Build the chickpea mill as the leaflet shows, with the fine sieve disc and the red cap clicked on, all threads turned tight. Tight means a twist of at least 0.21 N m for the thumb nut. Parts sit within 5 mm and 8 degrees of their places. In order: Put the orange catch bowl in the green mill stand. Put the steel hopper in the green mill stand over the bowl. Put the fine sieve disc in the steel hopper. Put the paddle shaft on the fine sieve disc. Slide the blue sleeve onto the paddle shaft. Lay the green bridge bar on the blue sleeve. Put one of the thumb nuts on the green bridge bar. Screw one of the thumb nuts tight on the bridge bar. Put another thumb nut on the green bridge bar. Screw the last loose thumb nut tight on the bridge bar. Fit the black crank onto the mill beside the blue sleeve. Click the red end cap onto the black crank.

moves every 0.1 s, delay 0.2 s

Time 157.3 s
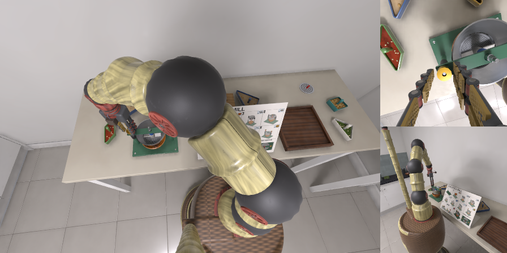C562 R426670338500600501600500491039e498544287

R502499499500462500500
R501498499500476500500
R501498499500489500500
R501499499
hold
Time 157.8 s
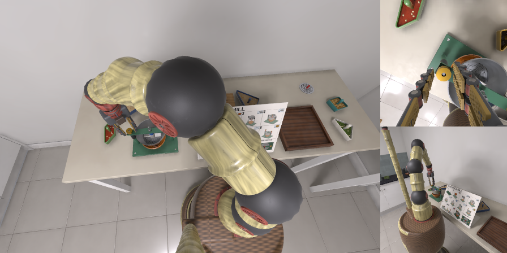C562 R426670338500600501578500562039e498544287

hold
hold
R501498499500500500461
hold
hold
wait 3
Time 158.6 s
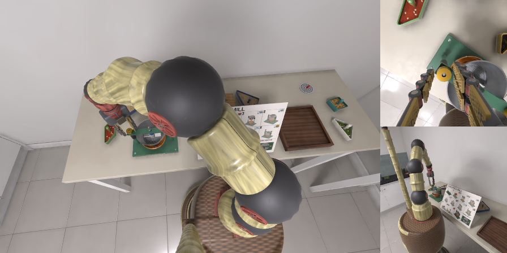C562 R425670338500600500575500566039e498544287

hold
hold
hold
hold
R502498499501507501500
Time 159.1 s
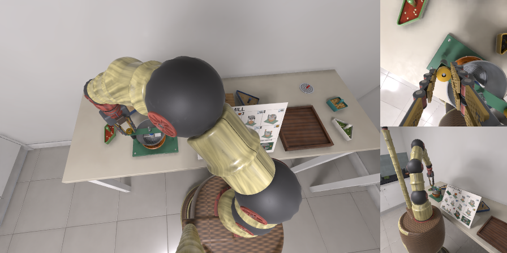C562 R426670338500600500575499566028e498544287

R502498499501518501500
R501498499500531500500
R501498499499544500500
R501498498500553500500
R501498498500556500500
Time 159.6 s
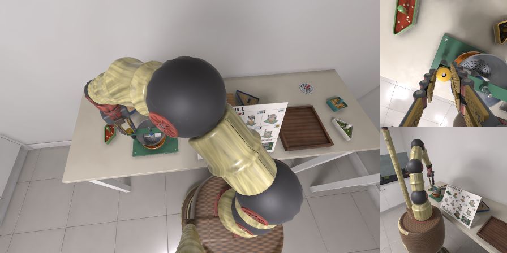C562 R426670338500600501589500545028e498544286

R501498498500556501500
R501498498500555501500
R500498498500555501500
R500498498500556501500
R500498498500556501500
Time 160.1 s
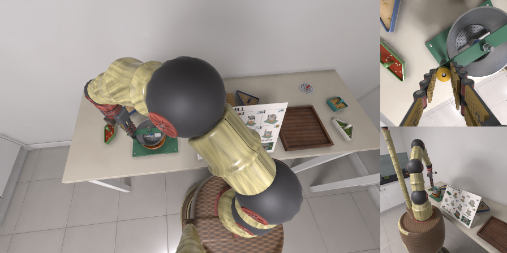C562 R426670338500600501586500449028e498544286

R500498498501556501500
R499498499501556501500
R499498499500556501500
R499498499500556501500
R499498499501555501500
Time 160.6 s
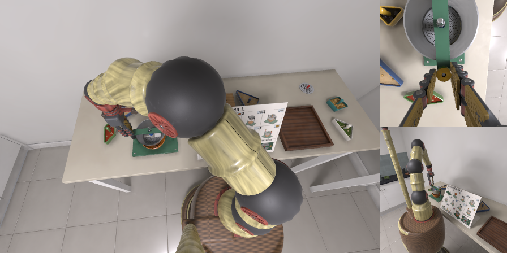C562 R426670338501600501499501400028e498545286

R499498499501555501500
R499498500501556501500
R499498500501556501500
R499498500501556501500
R500497500501556501500
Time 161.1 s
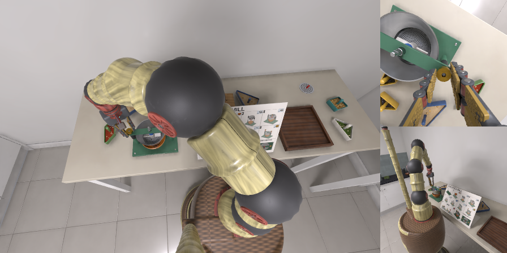C562 R426670338501600500414501450028e497545287

R500497500501556501500
R500497500501556501500
R500497500501556501500
R500497500501555501500
R501497500501555500500
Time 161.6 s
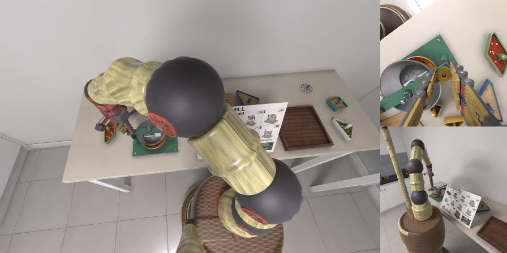C562 R426670338500600500408500540028e498545287

R501497500501556500500
R501497500501556500500
R501497500501550500500
R501497500501539500500
R501497499501524500500
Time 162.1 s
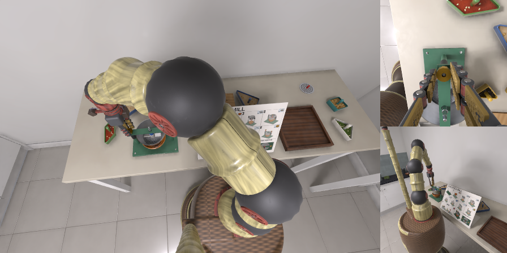C562 R426671338500600500498500600028e498545287

R501497499501510500500
hold
hold
R502497499501500500500
hold
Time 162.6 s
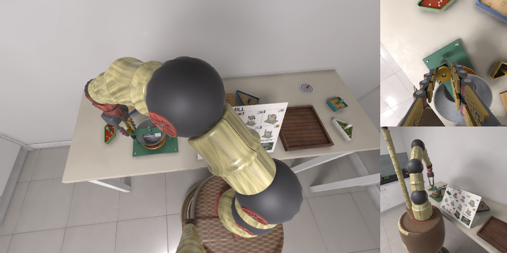C562 R426671338500600500536500593028e498545287

R502497499501500500510
R501497499501500500507
hold
hold
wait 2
R501497499
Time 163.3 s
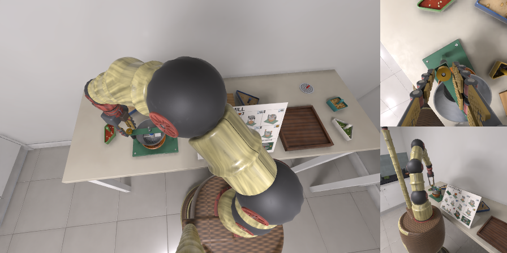C562 R425670338500600501536500593038e498544286

R502492499
R502488499
R502487499
R501490499
hold
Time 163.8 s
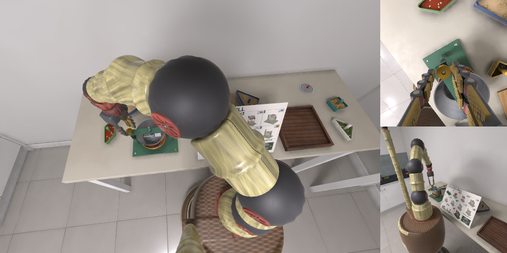C562 R426667338500600501536499593035e499543286

hold
hold
hold
R502498498500489500479
R502498499500475500500
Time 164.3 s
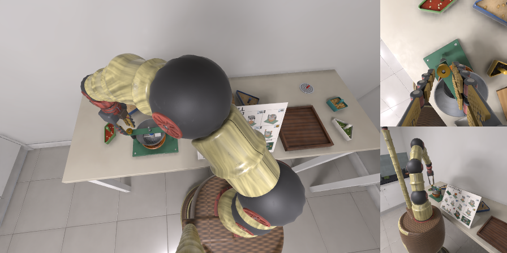C562 R426666338500600501536499593035e500543285

R501498499500461500500
R501498499500451500500
R501498499500446500500
R501498499500444500500
R501498499500444500500
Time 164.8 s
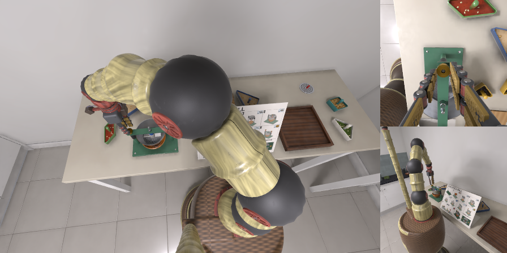C562 R426666338500600501474499597023e500543285

R501498499500444500500
R501498499500444500500
R502499499500445500500
R502499499500445500500
R501498499500444500500
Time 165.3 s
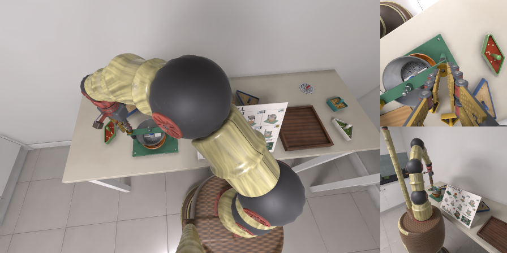C562 R425666338500600501407500536014e500543285

R501498499500444500500
R501498499500444500500
R501498499500445500500
R501498499501445500500
R501498499501444500500
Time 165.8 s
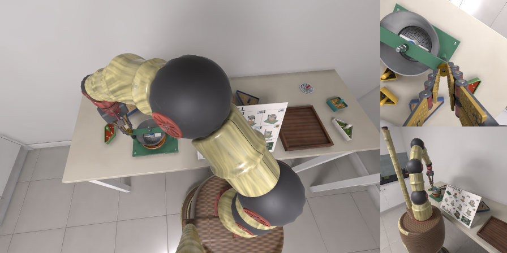C562 R426666338500600500428500430014e500543285

R502498498500444499500
R502498499500444499500
R501499499500444500500
R501498499500445500500
R501498499500445500500
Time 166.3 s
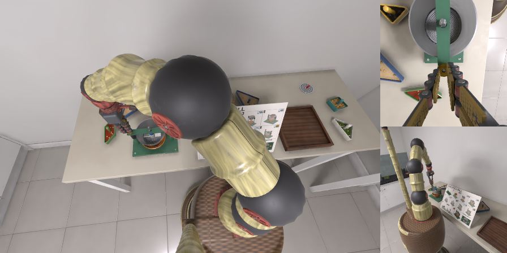C562 R426666338500600501523501403014e500543285

R501498499500444500500
R501498499500444500500
R501498499500444500500
R501498499500445500500
R502498499500445500500
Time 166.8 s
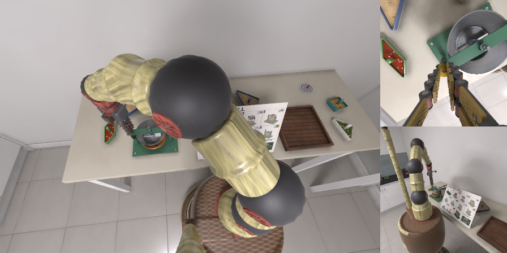C562 R426666338500600501596500470014e500543285

R502498499500446500500
R501498499500455500500
R501499498500468500500
R501503498500483500500
R502507499
